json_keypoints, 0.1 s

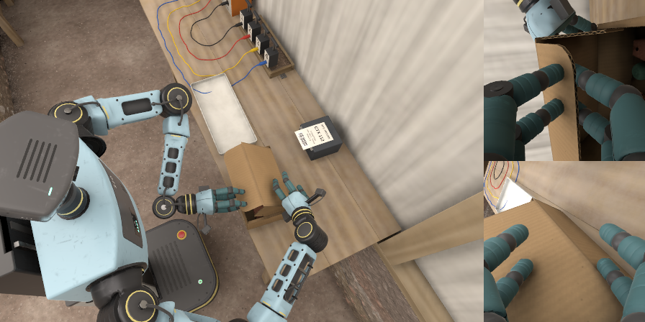R 555 -59 113, 21 82 -53, 46 -56 -69, 61, tips 18 -39 131, 19 38 131, -19 40 131, -19 -39 131. L 398 -51 165, 95 -29 -12, -10 10 -99, 0, tips 18 7 130, 19 -7 129, -19 -7 128, -19 7 130. Base. Camera 283 -329 1101, 16 38 -91, 90 -43 -1
{"right": {"points": [530.3, -157.3, 177.0, 536.4, -35.9, 141.5, 573.5, -81.3, 85.3], "thumb": [18.5, -39.0, 131.2], "index": [18.6, 38.5, 131.2], "middle": [-18.6, 40.4, 131.1], "ring": [-18.6, -39.3, 130.9]}, "left": {"points": [284.4, -15.9, 179.7, 397.3, -49.5, 155.0, 399.3, -51.6, 174.8], "thumb": [18.5, 6.7, 130.4], "index": [18.6, -7.4, 128.7], "middle": [-18.6, -7.1, 127.9], "ring": [-18.6, 7.4, 129.8]}, "base": [0.0, 0.0, 0.000]}

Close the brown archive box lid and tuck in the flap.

{"right": {"points": [529.5, -156.7, 176.1, 535.5, -35.1, 140.9, 572.2, -80.9, 84.0], "thumb": [18.5, -39.1, 131.2], "index": [18.6, 38.2, 131.2], "middle": [-18.6, 34.9, 131.1], "ring": [-18.6, -39.0, 130.9]}, "left": {"points": [291.2, -13.9, 169.7, 402.3, -49.9, 140.3, 405.1, -51.8, 160.0], "thumb": [18.5, 2.2, 128.4], "index": [18.6, -2.4, 126.7], "middle": [-18.6, -1.6, 125.9], "ring": [-18.6, 1.9, 127.2]}, "base": [0.1, 0.0, 0.000]}
